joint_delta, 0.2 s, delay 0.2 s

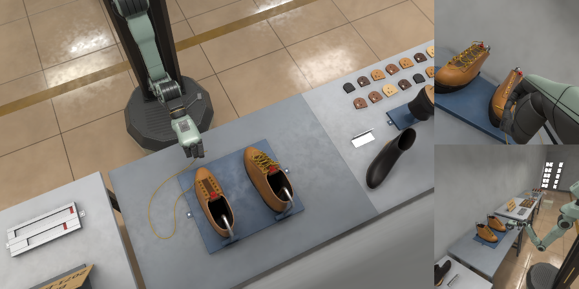R joints -11 13 133 -1 -82 4, 633 120 98, 44 10 -89, 89 10 45, 0, tips 22 47 129, 25 63 131, 8 53 79, -14 51 70. Torso joints 460. Camera 1082 100 1236, -38 8 -92, 23 97 -2

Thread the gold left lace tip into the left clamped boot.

R549527504530581482501t501504498i500497499m500500500r500500500
